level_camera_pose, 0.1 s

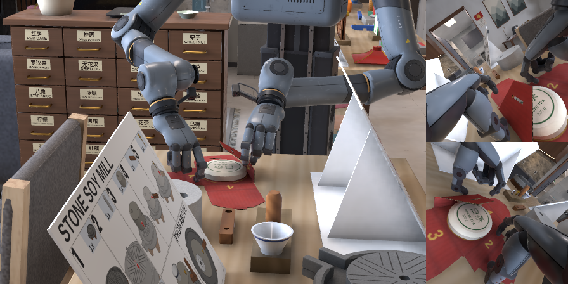R -56 547 1445, 0 100 0, 49 0 -87, 37, tips 17 10 113, 27 84 115, 6 44 75, -13 40 67. L 89 513 1432, -13 96 -26, 17 28 95, 36, tips 19 -11 114, 27 -83 115, 6 -44 75, -13 -40 67. Base. Camera 555, 0 31 95, 100 -1 0
R486637611500600500549500413037t500500500i500500500m500500500r500500500 L522628608487596474517528595036t500500500i500500500m500500500r500500500 B500500500

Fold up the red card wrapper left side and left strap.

R486638611500600501549501413039t500499500i500502501 L523628608483594470507532594036t501500500
